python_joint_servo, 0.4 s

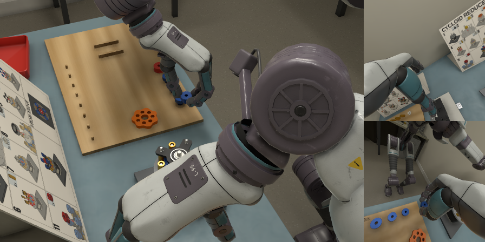R joints 140 53 -106 117 132 -74 -80, 542 -136 883, 0 0 -100, -71 70 0, 14, tips 21 40 153, 34 73 154, 9 75 155. L joints 111 57 -48 115 65 -96 47, 734 275 1049, 0 0 -100, -100 0 0, 119, tips 22 14 152, 30 -130 154, 6 -130 154. Torso joints 288. Camera 824 529 1538, -27 -65 -72, -93 37 1
right.servo_j([2.437, 0.924, -1.843, 2.043, 2.305, -1.286, -1.403])
right.gripper.move(0.014)
right.move_thumb(0.021, 0.040, 0.153)
right.move_index(0.034, 0.073, 0.154)
right.move_middle(0.009, 0.075, 0.155)
left.servo_j([1.938, 0.988, -0.840, 2.006, 1.131, -1.684, 0.817])
left.gripper.move(0.119)
left.move_thumb(0.022, 0.014, 0.152)
left.move_index(0.030, -0.130, 0.154)
left.move_middle(0.006, -0.130, 0.154)
torso.move(0.288)

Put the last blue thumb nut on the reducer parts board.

right.servo_j([2.382, 0.961, -1.879, 2.067, 2.242, -1.213, -1.400])
right.gripper.move(0.000)
right.move_thumb(0.022, 0.051, 0.150)
right.move_index(0.033, 0.067, 0.152)
right.move_middle(0.009, 0.071, 0.153)
left.servo_j([1.937, 0.988, -0.842, 2.007, 1.129, -1.685, 0.817])
